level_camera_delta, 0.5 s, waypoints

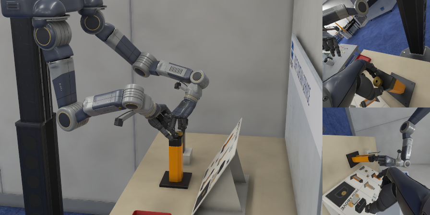R 21 559 1558, 65 76 3, -5 0 100, 59, tips 15 -4 124, 16 97 126, 6 43 74, -10 40 66, -21 39 59. L 65 648 1813, 0 100 1, 70 -1 71, 32, tips 15 -23 125, 24 -70 126, 6 -70 125, -10 -40 66, -22 -39 60. Base. Camera 871, 0 29 96, 100 1 0

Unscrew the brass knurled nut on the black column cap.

R500500499500500500499t500500501i500500500m500500500r500500500l500500500 L500498499499542500499t500501500i500499500r500500499l500500500 B500500500
